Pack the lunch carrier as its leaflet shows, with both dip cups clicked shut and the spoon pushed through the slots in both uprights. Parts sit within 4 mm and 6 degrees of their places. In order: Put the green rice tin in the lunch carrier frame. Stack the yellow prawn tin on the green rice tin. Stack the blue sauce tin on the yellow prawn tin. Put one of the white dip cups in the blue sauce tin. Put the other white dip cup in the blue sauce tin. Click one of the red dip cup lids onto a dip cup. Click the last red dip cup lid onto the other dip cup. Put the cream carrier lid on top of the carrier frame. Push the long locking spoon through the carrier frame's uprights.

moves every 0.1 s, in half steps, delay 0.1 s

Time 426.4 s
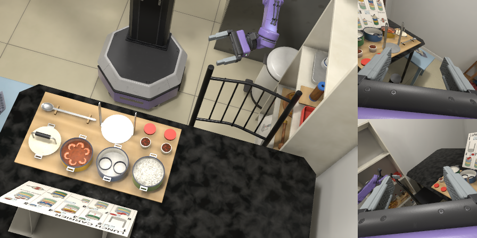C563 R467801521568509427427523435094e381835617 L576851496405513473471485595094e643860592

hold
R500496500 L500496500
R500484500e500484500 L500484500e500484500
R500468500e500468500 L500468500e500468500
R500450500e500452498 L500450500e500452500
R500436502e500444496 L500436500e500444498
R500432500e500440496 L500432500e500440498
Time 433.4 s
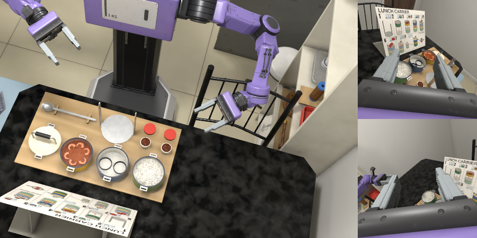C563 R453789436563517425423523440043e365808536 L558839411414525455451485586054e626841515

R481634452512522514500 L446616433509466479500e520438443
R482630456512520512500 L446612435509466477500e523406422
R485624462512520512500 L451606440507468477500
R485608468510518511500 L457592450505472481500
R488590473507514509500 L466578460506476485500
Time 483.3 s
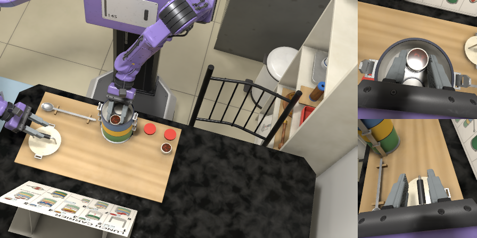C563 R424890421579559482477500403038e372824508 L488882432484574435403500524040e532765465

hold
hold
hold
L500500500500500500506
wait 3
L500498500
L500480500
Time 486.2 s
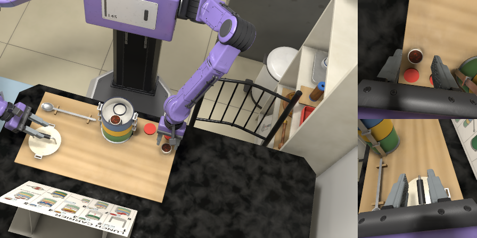C563 R424890421579559482477500403038e372824508 L538897415495598481403500524056e576774454

L500528502
hold
hold
hold
L500516500
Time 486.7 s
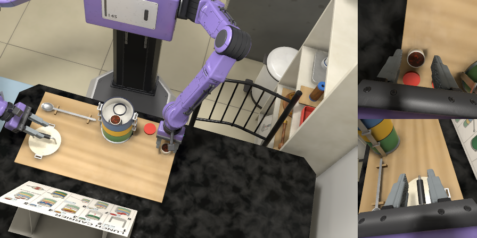C563 R424890421579559482477500403038e372824508 L538902415496598483403500524056e575777452

L498530500
L498544500
L500548500
L500542500
L500532500
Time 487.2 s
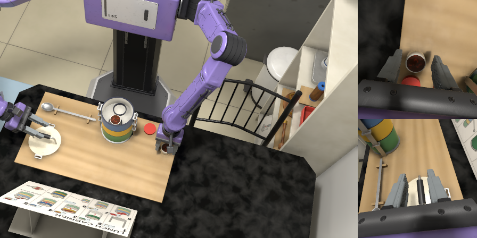C563 R424890421579559482477500403038e372824508 L538910415496598483403500524056e572782449

hold
hold
hold
hold
hold
L500500500500500500481
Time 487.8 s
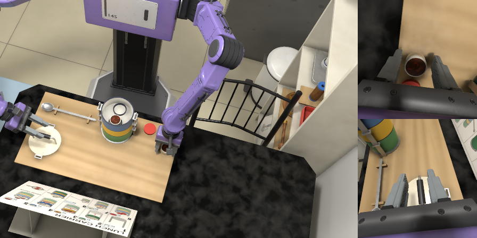C563 R424890421579559482477500403038e372824508 L537912415496598483403500524056e571784448

hold
hold
hold
L500486500
L500458500
L500422500
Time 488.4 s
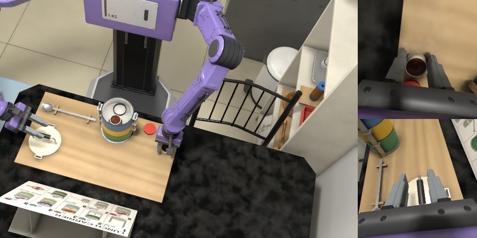C563 R424890421579559482477500403038e372824508 L537911415496598483403500524040e572782449

L500392502
L500370502e551426562
L500360502
L500356502
L498354502
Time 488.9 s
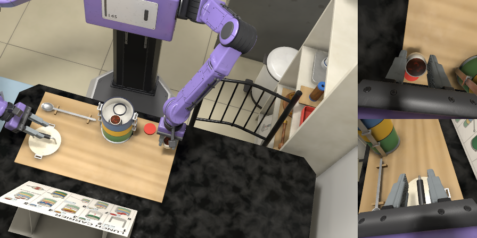C563 R424890421579559482477501403038e372824508 L538888415496598482403500524040e582768460

L489358510
L469366521
L442390536e491452548
L414422552
L392454566
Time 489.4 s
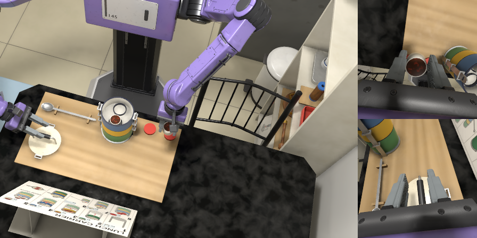C563 R425890421579559482477500403038e372824508 L532862418495598482403500524040e586758472

L381476571
L377488576
L378492578
L376496578e405484497
L376500578e399488498
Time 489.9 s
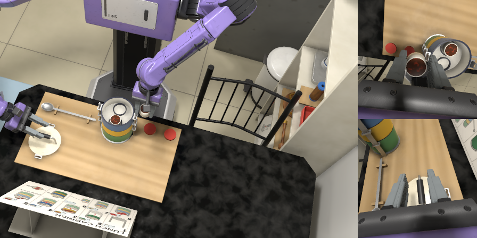C563 R424890421579559482477500403038e372824508 L509857432496598483403500524040e570753472

L390524568e398498492
L420564550e401514482
L452590531
L476594513
L491574505
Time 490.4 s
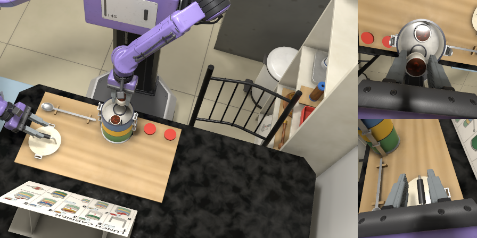C563 R424890421579559482477500403038e372824508 L491866443496598483403501524040e551755468

L498544502
hold
hold
hold
hold
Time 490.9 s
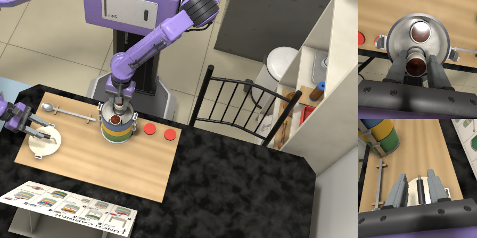C563 R424890421579559482477500403038e372824508 L490874443496598483403500524040e547757467

L500516498
L500532498498500500500
L500540498
L500540500
L500534500
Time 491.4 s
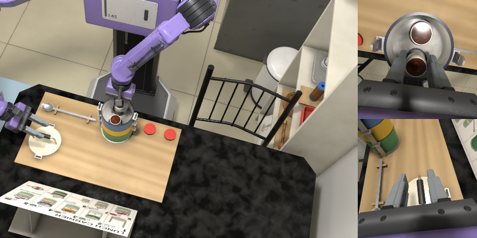C563 R424890421579559482477500403038e372824508 L490879443496598482403500524040e544760465

L500528500
L500518500
L500510500
hold
hold
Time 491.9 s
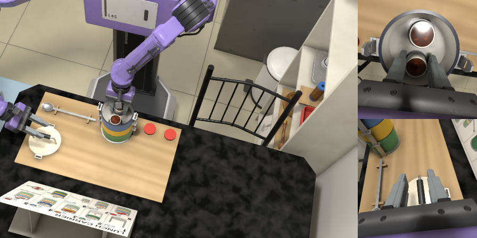C563 R424890421579559482477500403038e372824508 L490883443496598482403500524040e541761464

hold
L500502500500500500506
hold
hold
hold
L500486502
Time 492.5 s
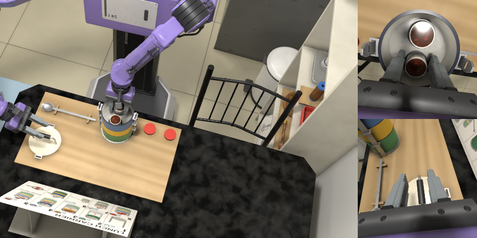C563 R424890421579559482477500403038e372824508 L490883443496598482403500524046e541761464

L502462502
L500428500
L502398500502500500500e566462527
L514388500
L538394501
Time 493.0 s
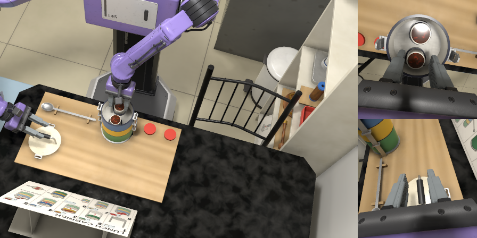C563 R424890421579559482477500403038e372824508 L491869443496598482403500524046e550756468

L568428499504502499500
L596478495
L616522492
L622548493502500498500e566500509
L624558493502500498517e556502508
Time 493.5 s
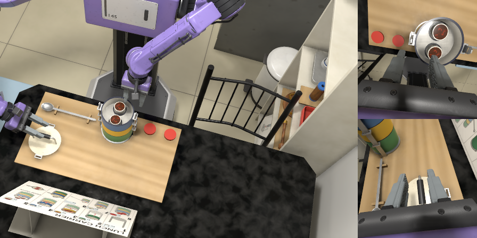C563 R424890421579559482477500403038e372824508 L509864441495599484403500525046e569753472

L622564493
L618572492
L611580488
L603592486502500498500
L593600483
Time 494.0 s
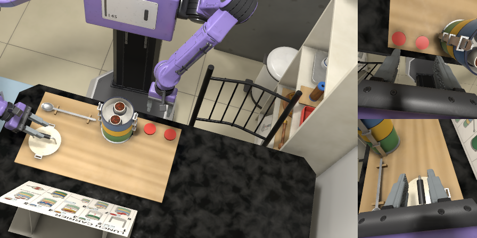C563 R424890421579559482477500403038e372824508 L532879439496599485403500525063e576756470

L576606483502500498500e467544440
L557610486502500498500e456556431
L535604491e466566430
L518590498502500500500e485570439
L508566499
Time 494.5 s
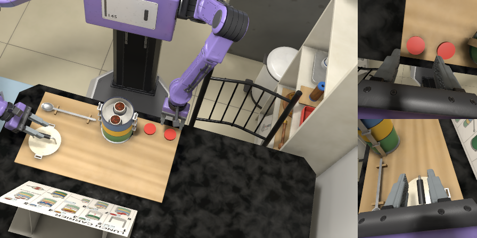C563 R424890421579559482477500403038e372824508 L543900437497599486403500525063e570767458

L502538502
hold
hold
hold
hold
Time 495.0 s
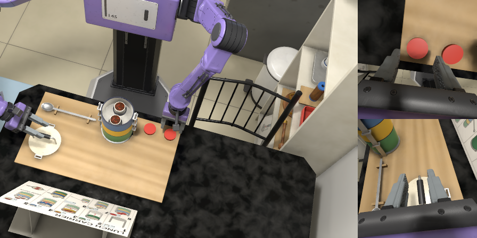C563 R424890421579559482477500403038e372824508 L543905437497599486403500525063e571772455

hold
L500518500
L500534500
L500550500500498500500
L502554498
L502548500
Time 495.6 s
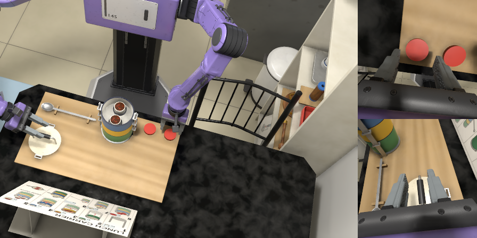C563 R424890421579559482477500403038e372824508 L543910437497599487403500524063e574778451

L502536500
L500522500
hold
hold
hold
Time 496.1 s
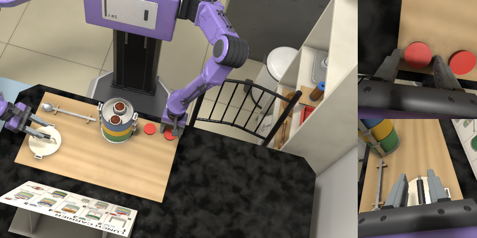C563 R424890421579559482477500403038e372824508 L543916437497599486403500524063e575784449

hold
L500500502500500500478
hold
hold
hold
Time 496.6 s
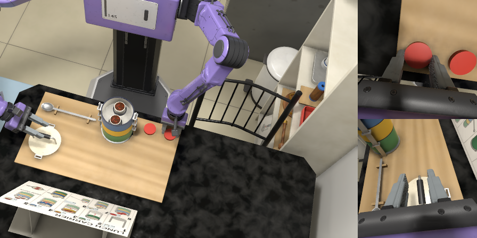C563 R424890421579559482477500403038e372824508 L543916437497599486403500524048e575784449

L500496500
L500474500
L500446500e479440525
L500412500
L500388500
L500372500e466376588
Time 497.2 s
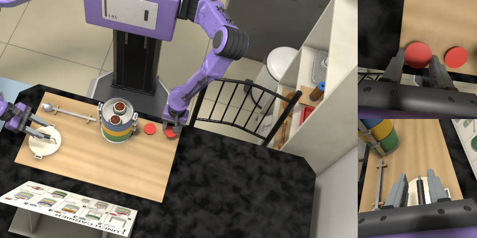C563 R424890421579559482477501403038e372824508 L543905437497599486403500524048e571771455

L500366498
L492364499
L478368501
L450382503
L421400501
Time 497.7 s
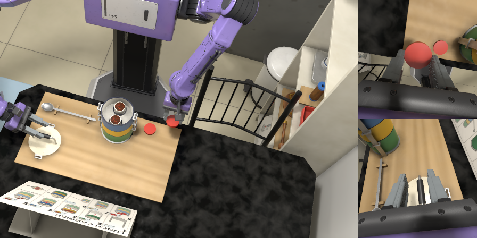C563 R425890421579559482477500403038e372824508 L540879437497599486403500523048e579755473

L395422497e480484513
L378440495e451490493
L372452494
L368458496
L368458496
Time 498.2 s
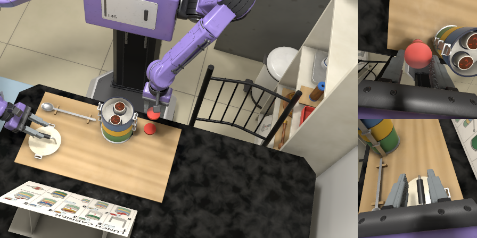C563 R424890421579559482477500403038e372824508 L518866435498599486403501524048e571753473

L366460496
L366466494e416508479
L372480494e412514480
L400522496e414524476
L435564499
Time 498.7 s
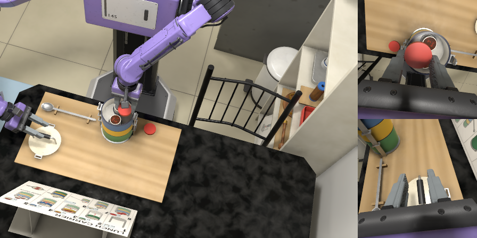C563 R424890421579559482477500403038e372824508 L492861434498599487403501524048e555755469

L468584500
L488580500
L498554500
hold
L502510500
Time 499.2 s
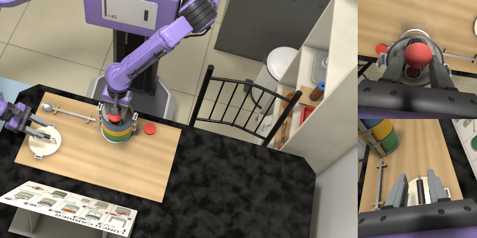C563 R424890421579559482477500403038e372824508 L488874434497599487403500524048e546761464

hold
hold
hold
L500518498
L500534498
L500540498
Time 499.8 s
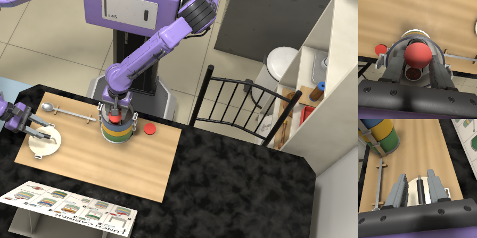C563 R424890421579559482477500403038e372824508 L488875434497599487403500524048e545762463

L500536500498500500500
L500530500
L500524500
L500522500
L500524500
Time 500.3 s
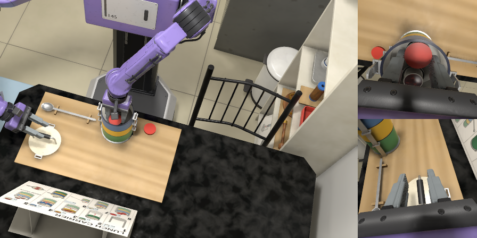C563 R424890421579559482477500403038e372824508 L488881434497599485403500524048e542764461

L502526500
hold
hold
hold
hold
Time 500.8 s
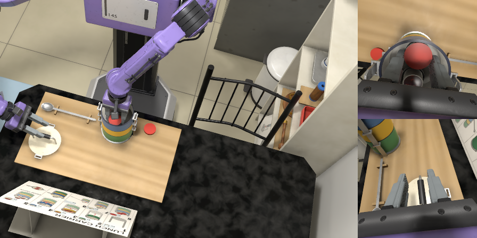C563 R424890421579559481477500403038e372824508 L488882434496599484403500524048e541765461

hold
L502508502
L502502502504500499510
L500502500504500499505
L500498500
hold
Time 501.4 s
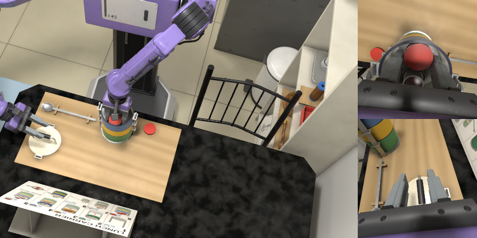C563 R424890421579559482477501403038e372824508 L488883433497599486403500524053e542765461

L500492502
L500474502e506484511
L500450500
L500418500
L504392499
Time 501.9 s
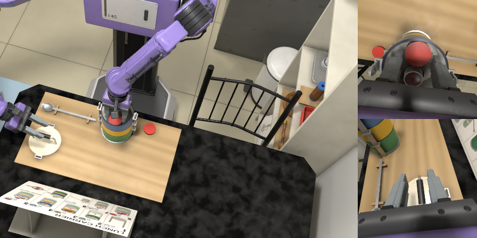C563 R424890421579559482477501403038e372824508 L488876434497599486403500524053e545761463

L522384501500502500500
L547392502498506500500
L579432501498508500500e592464540
L605476501498512500500e594476533
L623514501498512500500
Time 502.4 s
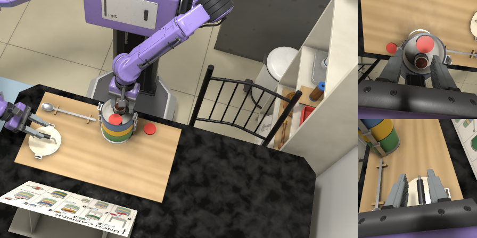C563 R424890421579558482477500403038e372824508 L498859434495599485404500528053e561753471

L630534502496514501510
L628546504496516503500
L622554509494518503500
L611570517494520503500e548504513
L594584521492524501500e512502502
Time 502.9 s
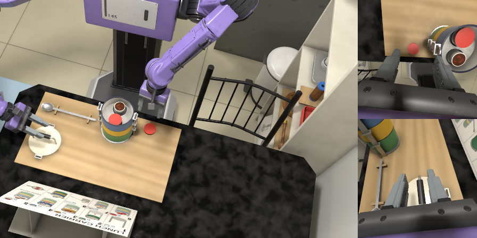C563 R424890421579559482477500403038e372824508 L523868435492598482408499538063e578754475

L559598520492524501500e457504478
L525604517492522501500e407512454
L490608514496518501500
L467606511498514502500
L455604508498512502500
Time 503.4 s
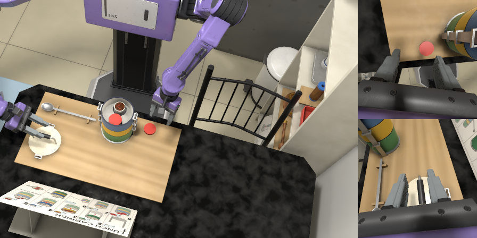C563 R424890421579559482477500403038e372824508 L529888438489597479414501551063e566758465

L452598503497510505500
L458582500497508505500
L465562499496506503500
L477538497
hold
